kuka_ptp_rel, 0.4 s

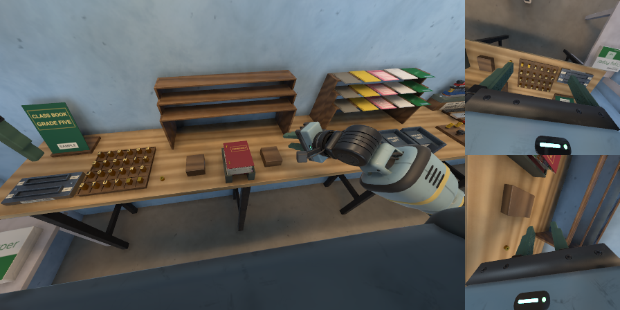R joints 45 58 -28 130 40 -63 105, 515 -263 999, 75 26 -60, 44 48 76, 32. L joints 132 70 -83 114 -71 112 -132, 384 368 1172, 0 0 -100, 0 100 0, 110. Torso joints 459. Base. Head -8 49. Camera 158 -11 1373, 65 -9 -76, -14 -99 0

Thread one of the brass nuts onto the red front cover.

R: PTP_REL {A1 11.09, A2 1.42, A3 -3.91, A4 -10.10, A5 18.82, A6 -8.68, A7 -18.41}
